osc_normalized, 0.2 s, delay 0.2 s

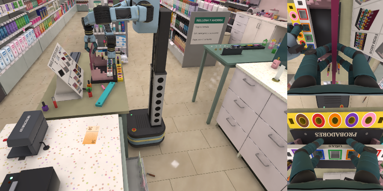R 310 46 977, 5 -2 -100, 1 100 -2, 54, tips 19 -35 131, 19 35 131, -19 40 131, -19 -40 132. L 456 47 1106, 0 -1 -100, 100 0 0, 0, tips 18 7 129, 19 -9 130, -19 -10 130, -19 7 130. Base. Camera 286 1383 1610, -15 -80 -58, -99 17 3

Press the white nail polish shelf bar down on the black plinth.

[-0.002, 0.000, -0.030, 0.000, 0.000, 0.000, 0.03, 0.000, 0.000, 0.000, 0.000, 0.000, 0.000, 0.000, 0.000, 0.000, 0.000, 0.000, 0.000, 0.000, 0.000, 0.000, 0.000, 0.000, 0.000, 1.00, 0.000, 0.000, 0.000, 0.000, 0.000, 0.000, 0.000, 0.000, 0.000, 0.000, 0.000, 0.000, 0.000, 0.000, 0.000]
